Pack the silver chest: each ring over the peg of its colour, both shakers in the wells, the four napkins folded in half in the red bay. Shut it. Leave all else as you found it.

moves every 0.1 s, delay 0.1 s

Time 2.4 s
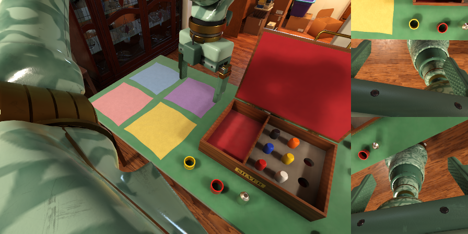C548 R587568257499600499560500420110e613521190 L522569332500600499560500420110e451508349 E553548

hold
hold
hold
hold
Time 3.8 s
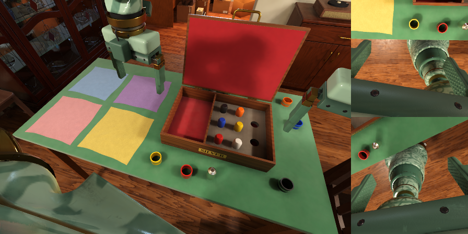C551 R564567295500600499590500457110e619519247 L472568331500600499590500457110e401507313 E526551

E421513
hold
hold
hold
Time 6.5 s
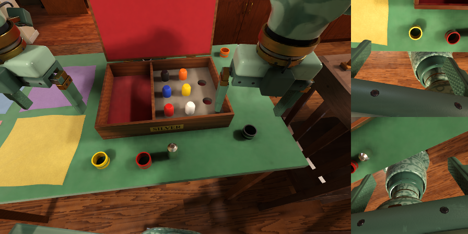C555 R538568301500600498600500490110e607515282 L438568303500600498600500490110e374516270 E506554

R499504498 L500505498e499513502
Le499506501
hold
L500500499
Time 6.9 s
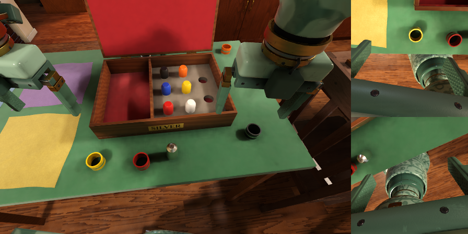C555 R537565298500600499600500490110e607513280 L438565300500600499600500490110e373517268 E506554

hold
R501501500500500500465 L500501500500500500465
R503503501500501500500 L504503499
R506507504500502500500 L510507497
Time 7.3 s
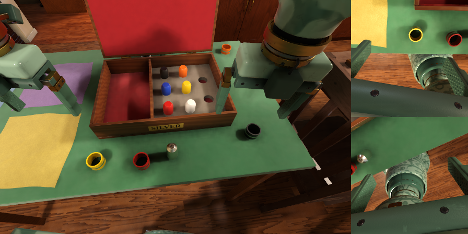C555 R537565298500600499600500490109e607513280 L438566300500600499600500490099e373517268 E506554

R511513507500503500500 L516512497
R515517510500505500500 L521516496
R519522513500507500500 L528521495
R523526516500510500500 L533525494
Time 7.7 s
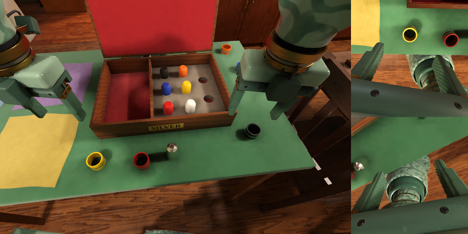C555 R541570301500600499599500485075e610516279 L444571299500600499600500490075e376516274 E506554

R525528517501512500500 L536527493
R525529517501513500500 L536528493501499500500
R524528517501512500500 L536528493
R524528517500512500500 L535527494
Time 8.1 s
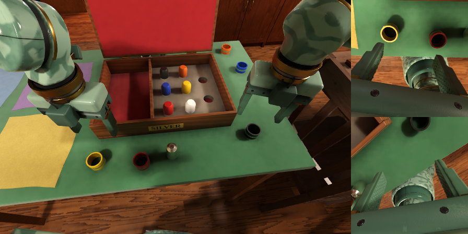C555 R551582308500600499595500469075e616523276 L459582297499600499600501491075e388515288 E506554

R522525515500510500500 L532524494
R518521513501507500500 L527520495
R513515509501504499500 L520515496
R510511507501503499500 L514511497
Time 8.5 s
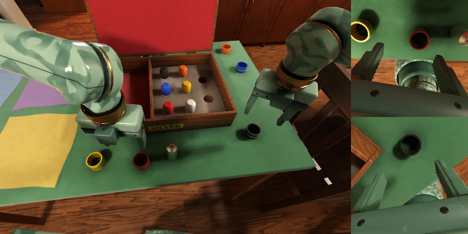C555 R560593315499600499589500455075e619530273 L473593294499600500600501491075e403518300 E506554

R505506504 L508506499
R502502501 L503502499
hold
hold
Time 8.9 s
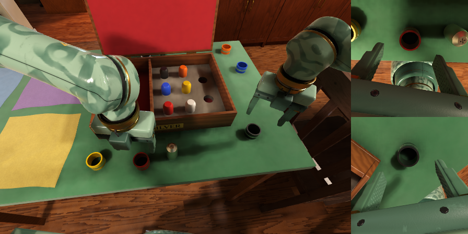C555 R563596318500600500588500453075e620531273 L477596293499600500600501491075e408520303 E506554

hold
hold
hold
R499498499
hold
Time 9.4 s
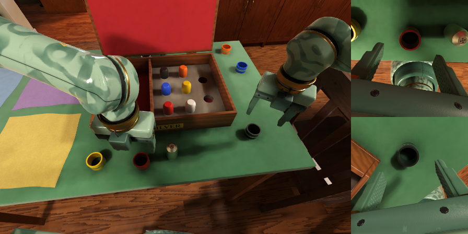C555 R563596317500600500588500453075e620531273 L477596293500600500600500491075e408520303 E506554

hold
R500500500
hold
R500502500 L500502499
R499508499 L501508498
R498516499 L501516497
